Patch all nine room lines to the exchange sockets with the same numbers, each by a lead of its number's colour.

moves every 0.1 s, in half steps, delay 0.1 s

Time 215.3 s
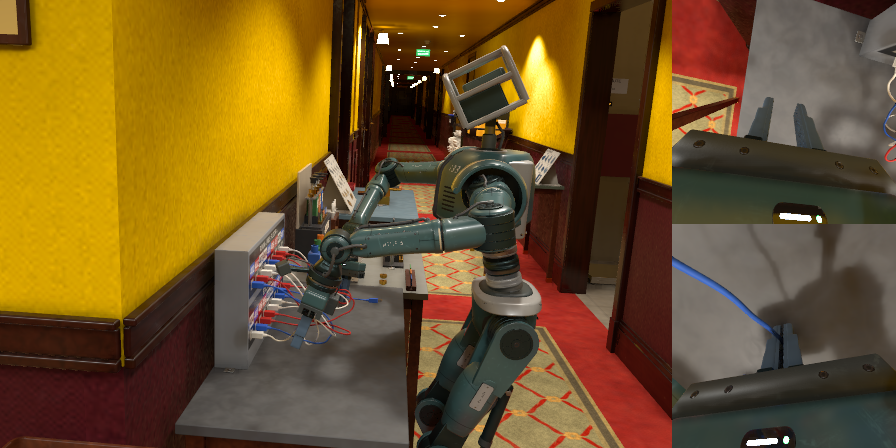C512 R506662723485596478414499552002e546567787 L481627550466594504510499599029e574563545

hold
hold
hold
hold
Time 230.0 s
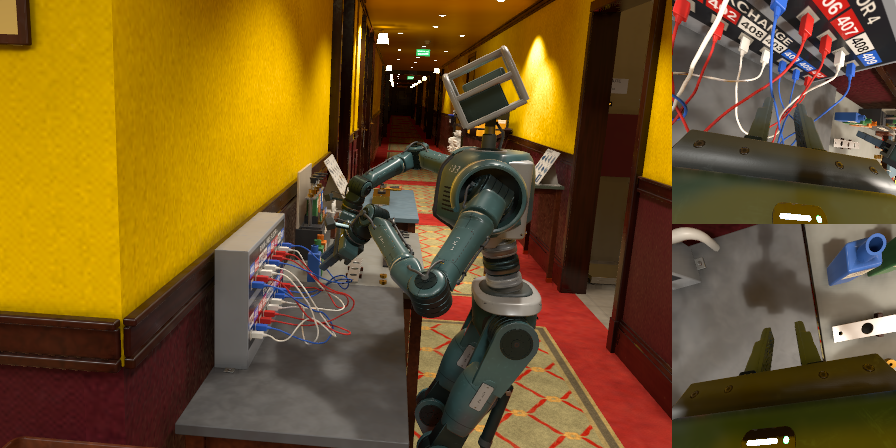C512 R500626759465594503510500599029e572553806 L492615658443569545509451587029e551605571

L498516388481506491500
L498516387481504491500
L497514385479504491500
L498516387479504491500
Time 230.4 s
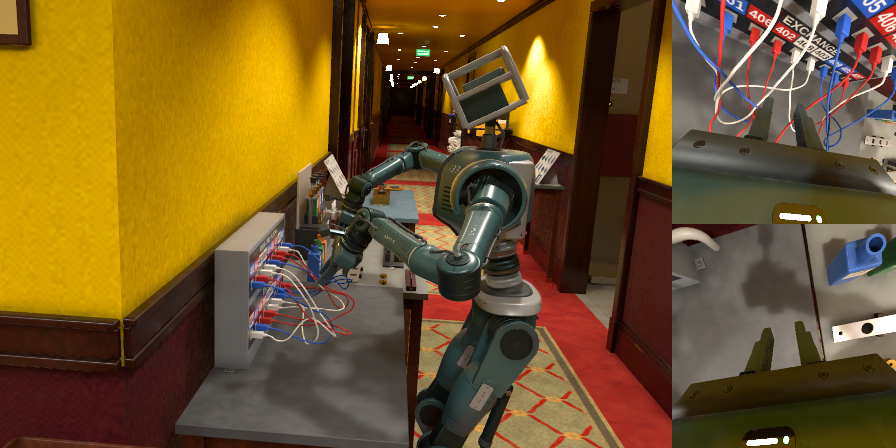C512 R500626759465594503510500599029e572553806 L492619633449578536509464593029e562590555

L498516387481502491500
L498514388481502491500
L500516386481502491500
L500516386481502491500
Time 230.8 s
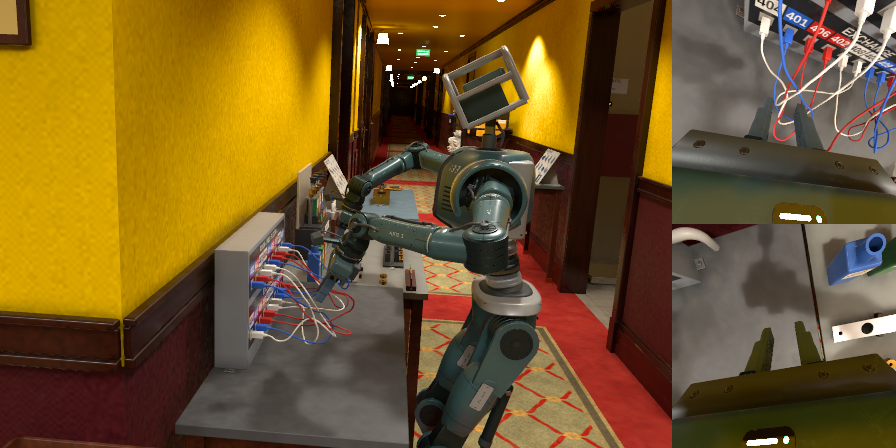C512 R500626759465594503510500599029e572553806 L491622608455586524510478597029e572574546

L499514384478502489500
L497514385478502489500
L499514390481500491500
L499512407483500492500
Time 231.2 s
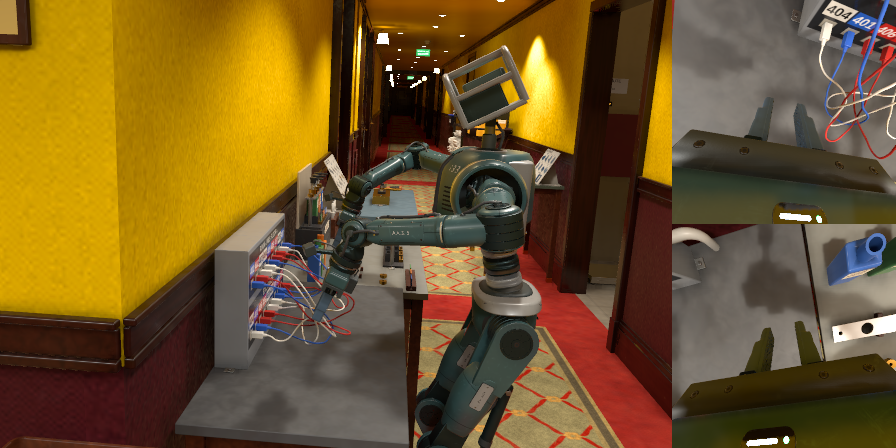C512 R500626759465594503510500599029e572553806 L490626582462592511510492599029e578563544

L499508428488500493500
L500506461493500496500
L501502487
hold
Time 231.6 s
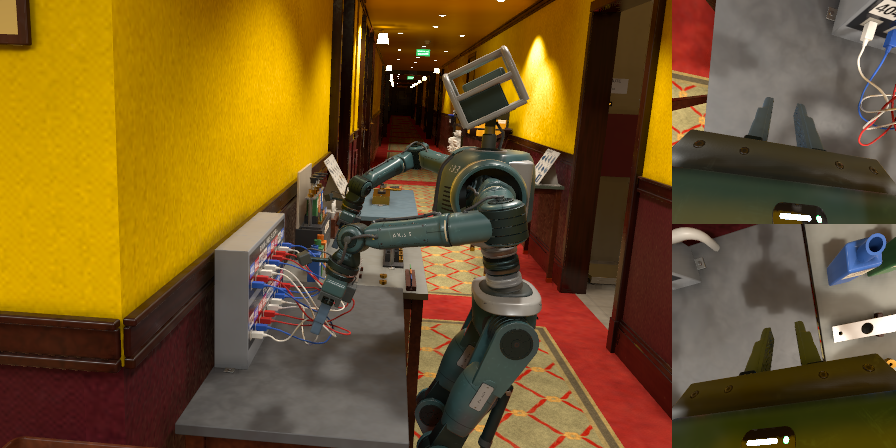C512 R500626759465594503510500599029e572553806 L490627569466594504510499599029e579560544

hold
hold
hold
hold
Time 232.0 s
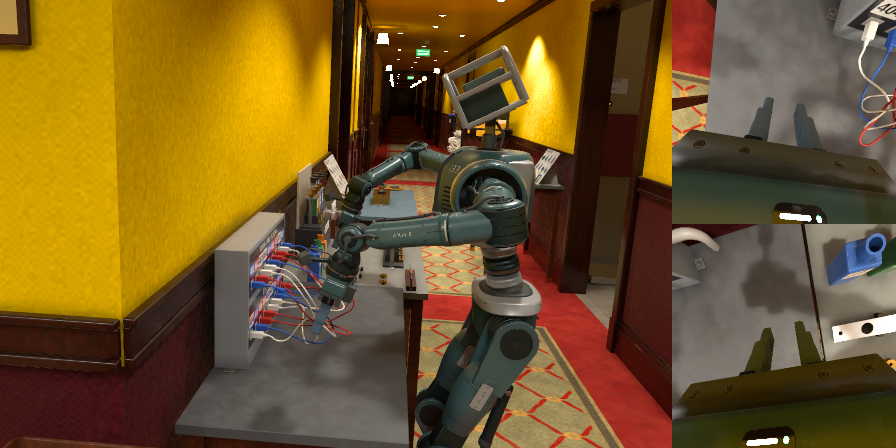C512 R500626759465594503510500599029e572553806 L490627569466594504510499599029e579560544

hold
hold
hold
hold
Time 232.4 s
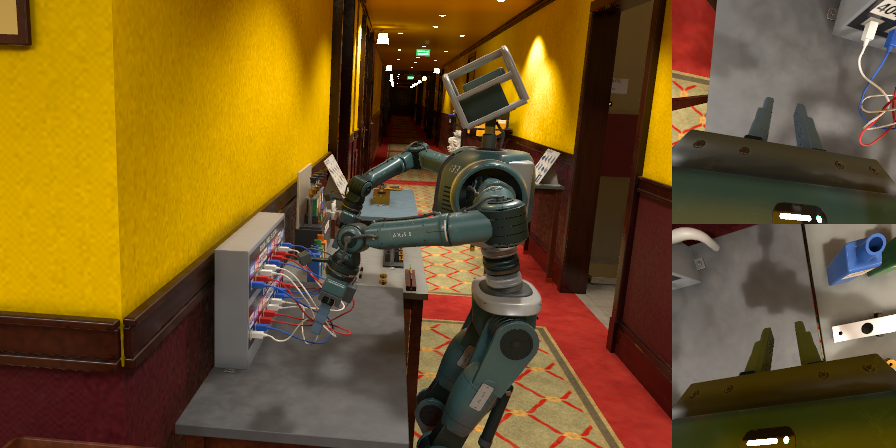C512 R500626759465594503510500599029e572553806 L490627569466594504510499599029e579560544

done
